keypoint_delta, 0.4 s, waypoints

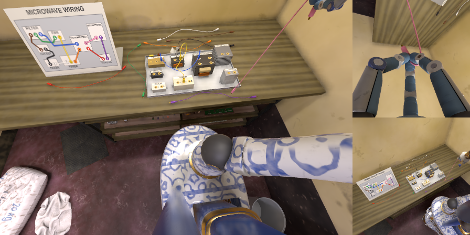R 340 176 389, 29 84 46, -9 -45 89, 0, tips 0 -12 146, 5 1 149, -6 0 149. Base. Head -7 66. Camera 1455, 0 91 41, 100 0 0

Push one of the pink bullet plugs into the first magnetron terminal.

R638511545541478506547473503t500505497i487494493m513495493 B500500500
